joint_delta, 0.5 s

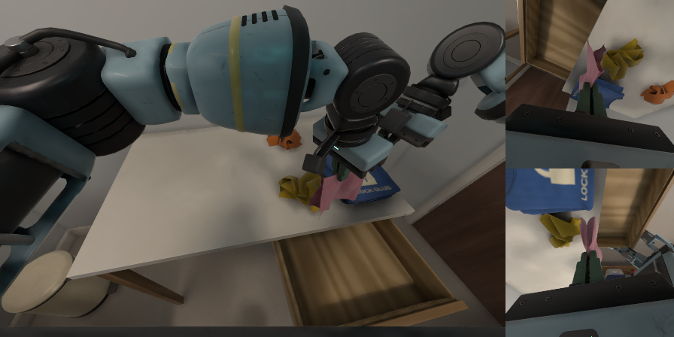R joints 132 56 -91 99 118 -93 -71, 482 -260 1030, -14 31 -94, -89 -45 -1, 4. L joints 135 -6 -90 83 98 -73 28, 442 -185 1030, 14 -30 -94, 89 46 -1, 3. Torso joints 389. Base. Head 0 46. Camera 202 0 1293, 70 0 -72, 0 -100 0

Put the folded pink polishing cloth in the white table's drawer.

R500499500500500500500502 L500501500501500501500502 B500500363 E500500
